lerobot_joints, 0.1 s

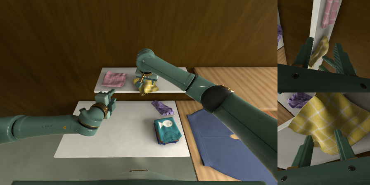R joints 65 6 -66 70 73 -113 107, 573 -56 1207, 38 -13 -92, 29 96 -2, 41. L joints 52 47 -91 126 5 -80 26, 459 131 1216, 91 -21 -37, 37 -2 93, 38. Torso joints 608. Base. Head 0 48. Camera 93 0 1645, 67 0 -74, 0 -100 0
{"right_j1.pos": 65.3, "right_j2.pos": 6.4, "right_j3.pos": -66.3, "right_j4.pos": 69.6, "right_j5.pos": 73.3, "right_j6.pos": -112.6, "right_j7.pos": 106.8, "right_grip.pos": 37, "left_j1.pos": 52.3, "left_j2.pos": 47.3, "left_j3.pos": -90.7, "left_j4.pos": 126.4, "left_j5.pos": 5.1, "left_j6.pos": -80.2, "left_j7.pos": 25.7, "left_grip.pos": 35, "t1.pos": 608.5, "forward.pos": 0.0, "left.pos": 0.0, "turn_left.pos": 0.0, "pan.pos": 0.1, "tilt.pos": 47.9}

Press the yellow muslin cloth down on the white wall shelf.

{"right_j1.pos": 64.2, "right_j2.pos": 11.0, "right_j3.pos": -65.6, "right_j4.pos": 74.9, "right_j5.pos": 74.6, "right_j6.pos": -110.6, "right_j7.pos": 98.1, "right_grip.pos": 31, "left_j1.pos": 52.3, "left_j2.pos": 47.2, "left_j3.pos": -90.7, "left_j4.pos": 126.3, "left_j5.pos": 5.2, "left_j6.pos": -80.3, "left_j7.pos": 25.7, "left_grip.pos": 35, "t1.pos": 608.5, "forward.pos": 0.0, "left.pos": 0.0, "turn_left.pos": 0.0, "pan.pos": 0.1, "tilt.pos": 47.9}
